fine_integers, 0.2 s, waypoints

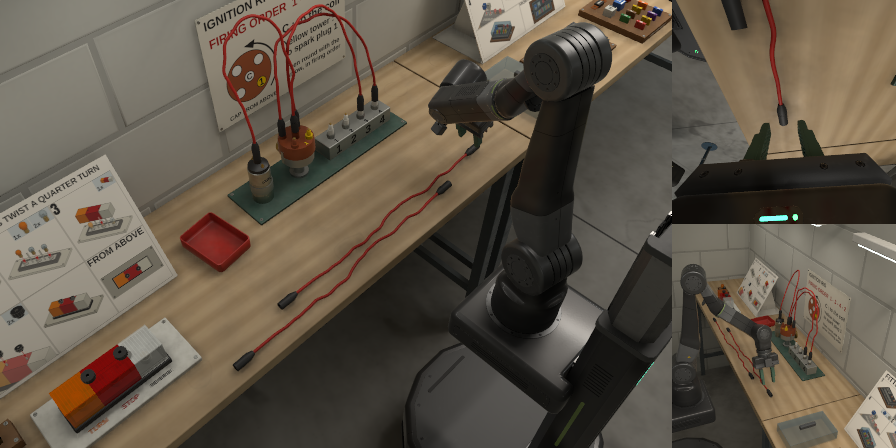R 399 -206 66, 4 -34 -94, 100 -1 4, 38. Base. Camera -219 813 1118, 47 -43 -77, -70 -72 -3
39922,-20616,6551,20311,19968,-3150,3819,0,0,0

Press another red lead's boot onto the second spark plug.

39732,-20994,6191,19952,20275,-3801,3819,6,-5,-3
